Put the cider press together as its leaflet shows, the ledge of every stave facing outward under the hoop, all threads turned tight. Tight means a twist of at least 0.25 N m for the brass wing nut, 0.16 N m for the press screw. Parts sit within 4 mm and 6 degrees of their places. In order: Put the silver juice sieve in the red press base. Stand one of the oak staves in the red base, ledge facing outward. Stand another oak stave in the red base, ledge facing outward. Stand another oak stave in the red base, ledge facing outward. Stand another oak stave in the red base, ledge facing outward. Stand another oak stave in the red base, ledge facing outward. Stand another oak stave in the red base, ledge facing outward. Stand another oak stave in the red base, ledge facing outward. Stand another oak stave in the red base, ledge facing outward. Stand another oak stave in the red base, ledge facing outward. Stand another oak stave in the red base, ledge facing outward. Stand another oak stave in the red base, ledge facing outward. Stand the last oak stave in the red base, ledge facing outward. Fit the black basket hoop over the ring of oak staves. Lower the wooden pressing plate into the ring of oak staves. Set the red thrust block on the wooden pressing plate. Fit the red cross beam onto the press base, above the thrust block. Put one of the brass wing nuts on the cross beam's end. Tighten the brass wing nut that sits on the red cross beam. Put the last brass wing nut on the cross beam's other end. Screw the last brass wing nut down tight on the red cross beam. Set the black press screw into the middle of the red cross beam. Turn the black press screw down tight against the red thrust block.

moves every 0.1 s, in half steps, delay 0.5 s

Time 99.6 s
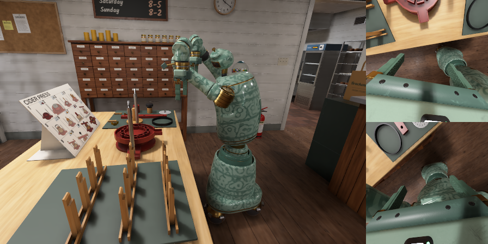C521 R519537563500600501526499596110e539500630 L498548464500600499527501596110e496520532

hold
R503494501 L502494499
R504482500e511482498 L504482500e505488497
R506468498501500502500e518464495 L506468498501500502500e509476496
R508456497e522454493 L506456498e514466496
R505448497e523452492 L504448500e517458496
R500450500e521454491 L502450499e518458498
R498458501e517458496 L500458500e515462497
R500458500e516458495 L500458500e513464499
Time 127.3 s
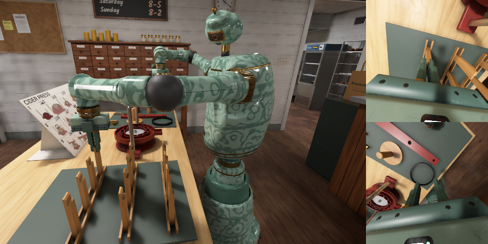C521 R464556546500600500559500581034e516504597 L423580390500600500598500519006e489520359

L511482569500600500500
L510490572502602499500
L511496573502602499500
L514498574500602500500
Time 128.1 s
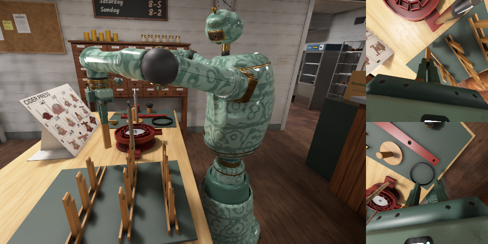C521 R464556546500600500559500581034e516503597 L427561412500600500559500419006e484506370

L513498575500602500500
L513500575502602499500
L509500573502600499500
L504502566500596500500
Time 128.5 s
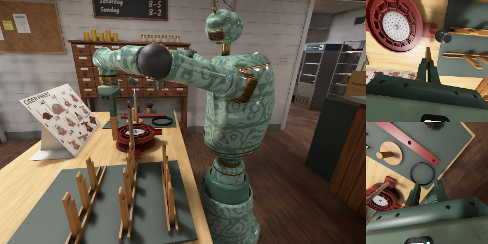C521 R464556546500600500559500581034e516503597 L430561429500600500484500401006e480504379

L486510545501570502500
L468514521502538499500
L474510505500516500500
hold
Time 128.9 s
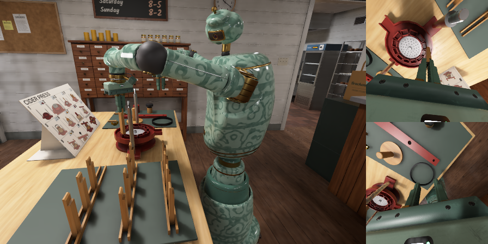C521 R464556546500600500559500581034e516503597 L432561445500600500419500441006e477502391

hold
L502498499
hold
hold
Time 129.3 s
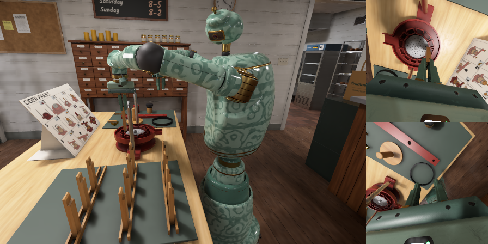C521 R464556546500600500559500581034e516504597 L428563454501600500402501482006e475504399

hold
L499500498
L499500498
hold
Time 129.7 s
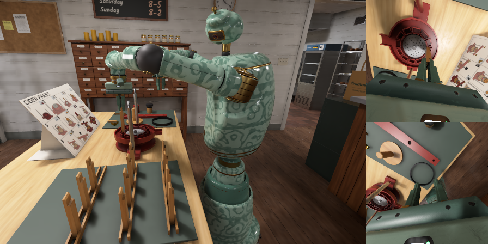C521 R464556546500600500559500581034e516504597 L428563454500600500402500482006e475504399

hold
L495494503
L490490506
L494492506
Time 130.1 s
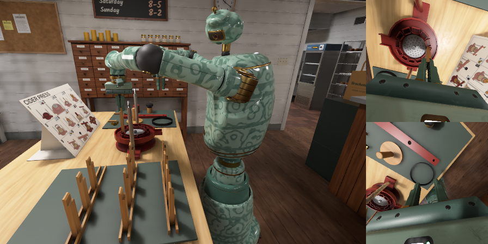C521 R464556546500600500559500581034e516504597 L427563454500600500402500482006e475504399

L499496503
hold
hold
L500502500
L500506500
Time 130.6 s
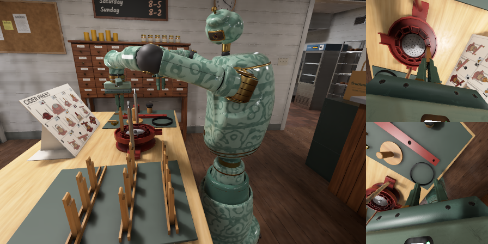C521 R464556546500600500559500581034e516504597 L426562454500600500402500482006e475503401

L500508500
L500510500
L500510500
L500510500
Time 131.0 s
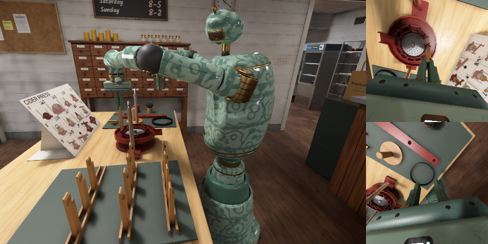C521 R464556546500600500559500581034e516504597 L426562455500600500402500482006e475503401

L502510499
L502510499
L500508500
L500508500
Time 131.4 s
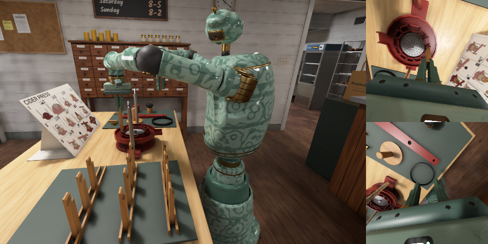C521 R464556546500600500559500581034e516504597 L426564455500600500402500482006e474505401

L500508500
hold
hold
hold
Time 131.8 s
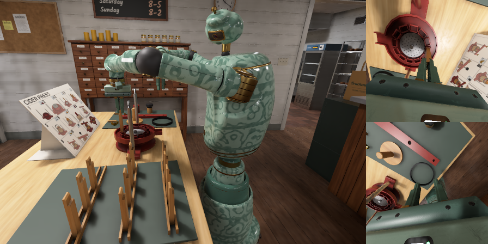C521 R464556546500600500559500581034e516504597 L426567455500600500402500482006e474506401

L502500499500500500516
hold
hold
hold
L500480500
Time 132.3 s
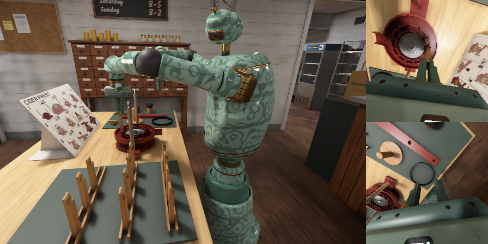C521 R464556546500600500559500581034e516504597 L426568455500600500402500482006e474507401

L501450497
L502442473500500500504
L502460430
L504486395
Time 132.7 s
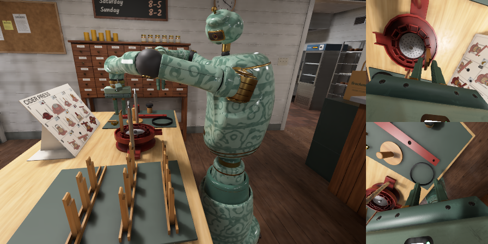C521 R464556546500600500559500581034e516504597 L426568455500600500402500482022e474507401

L505502378
L504508376
L504512376
L505512375
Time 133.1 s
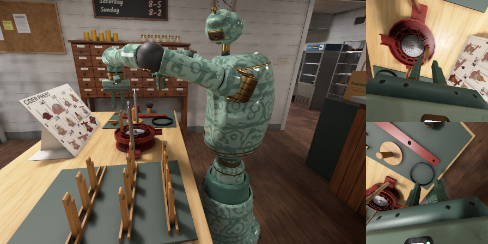C521 R464556546500600499559500581034e516504597 L426558448500600500402500482026e476501395

L504512374
L504510374500498500500
L504510376
L504512376
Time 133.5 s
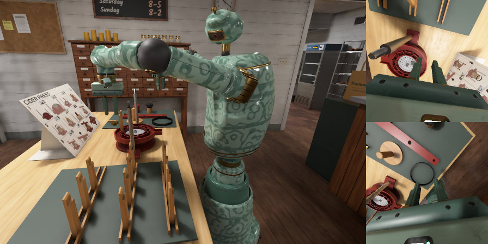C521 R464556546500600499559500581034e516504597 L426560421500600500402500482026e483501375

L504514376
L505524400
L503540438
L500540471
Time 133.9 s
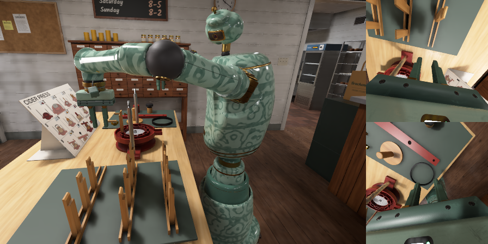C521 R464556546500600500559500581034e516504597 L427562393500600501402500482026e492504360

L501520490
hold
hold
hold
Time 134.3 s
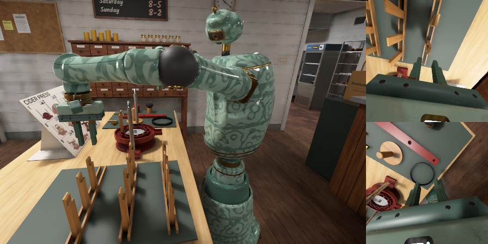C521 R464556546500600500559500581034e516504597 L427568371500600501402500482026e497508353

hold
L500518500
L499538498
L499542498
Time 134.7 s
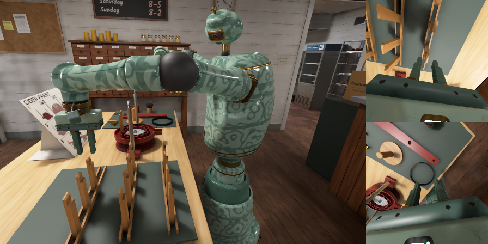C521 R464556546500600500559500581034e516504597 L427571370500600500402500482026e497509352

L500536500
L501520502
hold
hold
L502500499500500500474
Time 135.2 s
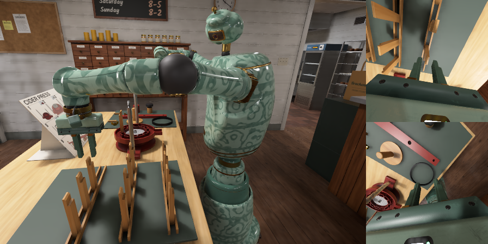C521 R464556546500600500559500581034e516504597 L427577370500600500402500482026e497512352

hold
hold
hold
hold
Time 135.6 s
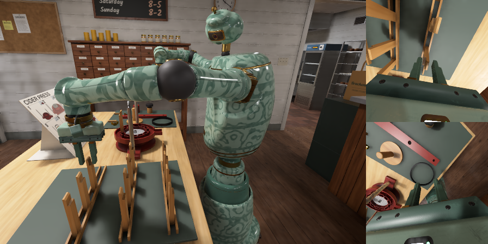C521 R464556546500600500559500581034e516503597 L427580370500600500402500482026e496513352

hold
L500466500
L500434504500494500500
L504418528500474500500
L507420555500452500500
L509438584500430500500
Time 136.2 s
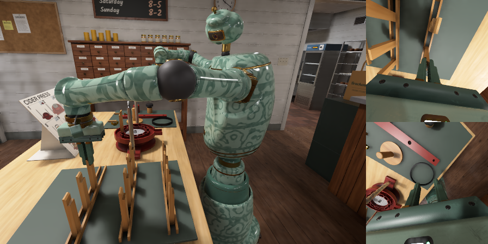C521 R464556546500600500559500581034e516504597 L427580370500600500402500482006e496513352

L510458608500414500500
L512478618500406500500
L514494622502406499500
L515500623502406499500
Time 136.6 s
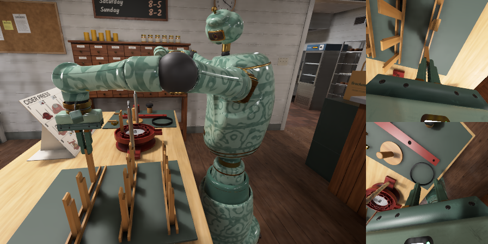C521 R464556546500600500559500581034e516503597 L427567374499600500405500468006e497506354

L513500625501406502500
L513498625501406502500
L512498623503406501500
L512500623502406499500
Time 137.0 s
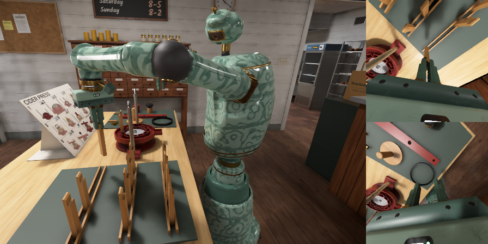C521 R464556546500600500559500581034e516503597 L429559398500600500444499417006e491503361

L512500623500408500500
L511498624501408502500
L507498619501408502500
L491504594500420500500
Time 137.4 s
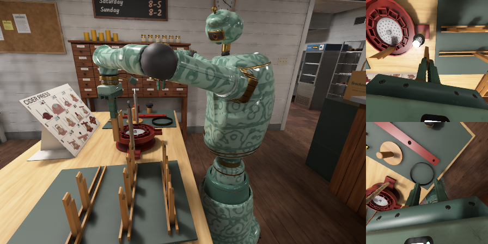C521 R464556546500600500559500581034e516503597 L433559425500600500513500401006e482505375

L472508563501440502500
L460512523503466501500
L457510492501488502500
L471506485
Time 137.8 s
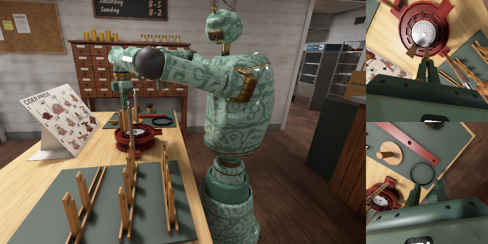C521 R464556546500600500559500581034e516503597 L435559453500600500574500433006e475507395

hold
hold
hold
hold
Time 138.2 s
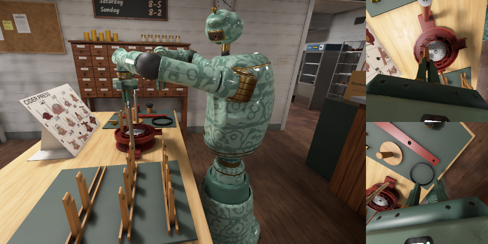C521 R464556546500600500559500581034e516503597 L428561463500600500594500465006e473510406

hold
L500500500
L501504502
L504508502
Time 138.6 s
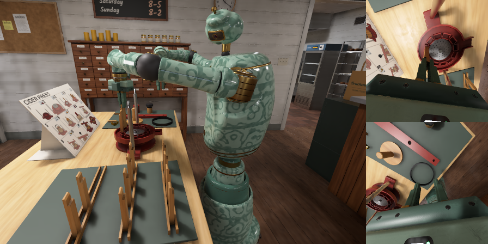C521 R464556546500600500559500581034e516504597 L426562462500600500594500465006e473510406

L503508501
L500508500
L500508500
L503508501
L502510499
L502510499
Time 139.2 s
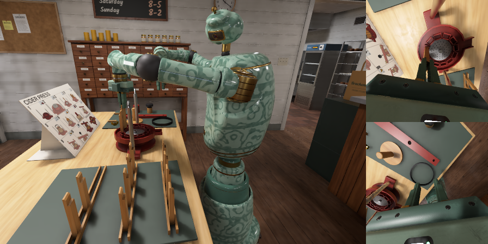C521 R464556546500600500559500581034e516504597 L427563463500600500594500465006e473511406

L502508499
L501508502
L501508502
L500506500
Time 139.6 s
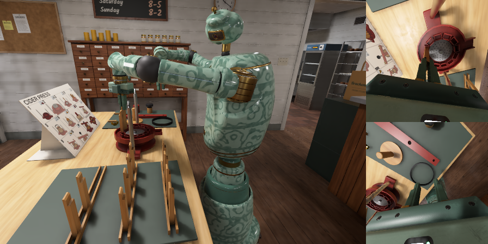C521 R464556546500600500559500581034e516504597 L427565463500600500594500465006e473512406

L502502499
hold
hold
L500500500500498500516
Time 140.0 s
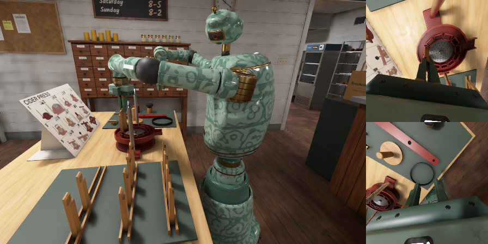C521 R464556546500600500559500581034e516504597 L427567463500600500594500465006e472513406

hold
hold
hold
L502492499
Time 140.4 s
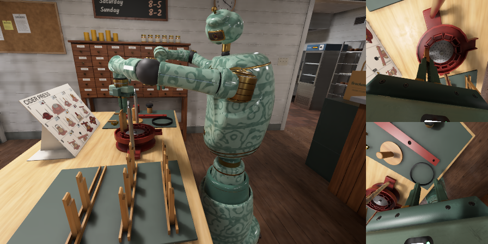C521 R464556546500600500559500581034e516504597 L427568463500600500594500465006e472514406

L502466499
L502442489500500500504
L505448452500494500500
L505470411500488500500
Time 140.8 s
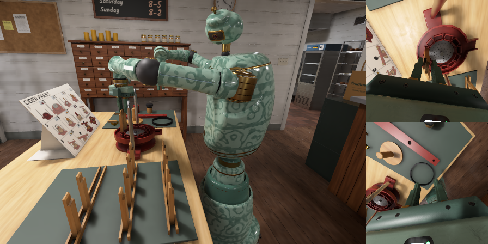C521 R464556546500600500559500581034e516504597 L427568463500600500594500466022e472514406

L506492384502484499500
L507504374502482499500
L509508373499482498500
L510508375499484498500
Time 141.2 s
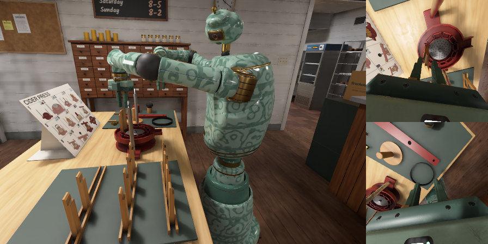C521 R464556546500600499559500581034e516503597 L427559458499600500595501468026e474508402

L510508375499482498500
L509510373499482498500
L507510374499484498500
L507508374497482499500
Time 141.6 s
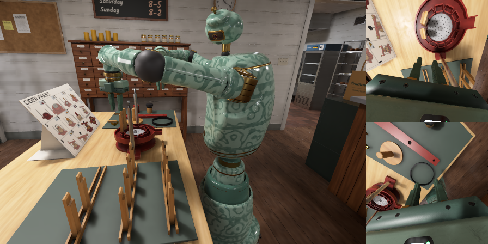C521 R464556546500600500559500581034e516504597 L428559432499600501598501480026e479508380

L509508373498482501500
L508508376500484500500
L508508376499482498500
L508508376497482499500
